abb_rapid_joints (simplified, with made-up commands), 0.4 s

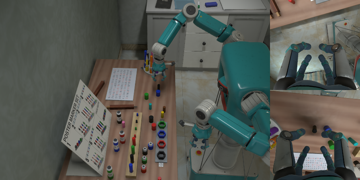R joints 117 46 -118 94 120 -59 4, 495 -174 111, 0 0 -100, 65 76 0, 57, tips 0 -40 123, 30 0 123, 0 30 123, -30 0 123. L joints 136 113 -115 129 -69 95 -20, 300 420 238, 0 1 -100, 52 -86 -1, 31, tips 0 22 123, 22 0 123, 0 -22 123, -22 0 123. Torso joints 348. Base. Camera 482 1177 1259, 9 -73 -68, -100 -9 -4
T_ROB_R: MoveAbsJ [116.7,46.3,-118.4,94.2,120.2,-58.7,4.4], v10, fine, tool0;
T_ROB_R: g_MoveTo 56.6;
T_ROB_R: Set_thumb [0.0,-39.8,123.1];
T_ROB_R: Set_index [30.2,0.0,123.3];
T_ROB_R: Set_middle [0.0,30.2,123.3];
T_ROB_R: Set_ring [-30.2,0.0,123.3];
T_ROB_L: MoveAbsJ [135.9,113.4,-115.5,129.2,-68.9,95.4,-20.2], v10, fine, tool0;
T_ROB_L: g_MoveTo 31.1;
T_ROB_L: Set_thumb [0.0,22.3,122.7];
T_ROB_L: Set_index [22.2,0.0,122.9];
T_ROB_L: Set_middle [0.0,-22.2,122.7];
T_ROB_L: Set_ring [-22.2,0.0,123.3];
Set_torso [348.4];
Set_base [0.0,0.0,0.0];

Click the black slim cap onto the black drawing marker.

T_ROB_R: MoveAbsJ [116.3,45.9,-119.1,94.6,119.4,-57.3,7.5], v20, fine, tool0;
T_ROB_R: g_MoveTo 34.2;
T_ROB_R: Set_thumb [0.0,-28.9,122.1];
T_ROB_R: Set_index [19.0,0.0,121.3];
T_ROB_R: Set_middle [0.0,19.0,121.4];
T_ROB_R: Set_ring [-19.0,0.0,121.3];
T_ROB_L: MoveAbsJ [135.9,113.4,-115.5,129.1,-68.9,95.4,-20.2], v10, fine, tool0;
T_ROB_L: g_MoveTo 31.2;
T_ROB_L: Set_thumb [0.0,22.7,122.9];
T_ROB_L: Set_index [22.8,0.0,123.2];
T_ROB_L: Set_middle [0.0,-21.8,122.3];
T_ROB_L: Set_ring [-21.9,0.0,122.8];
